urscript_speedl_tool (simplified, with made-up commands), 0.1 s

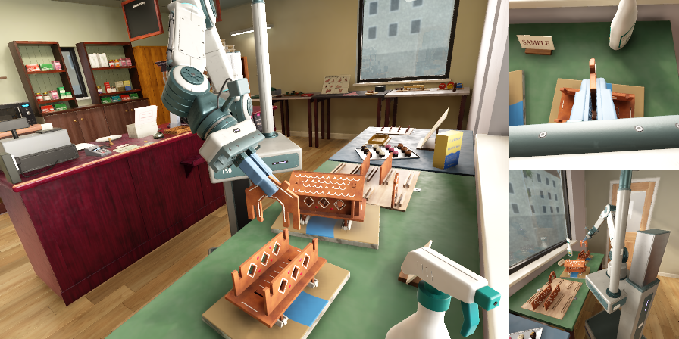R 10 186 422, 60 72 -35, -50 0 -86, 5. Base. Camera 431, -3 34 94, 100 10 0

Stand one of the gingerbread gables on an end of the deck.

speedl(in_tool([-0.116, 0.156, 0.085, -0.18, 0.05, 0.30]), a=5)
rq_move(240)
set_base([0.000, 0.000, 0.00])
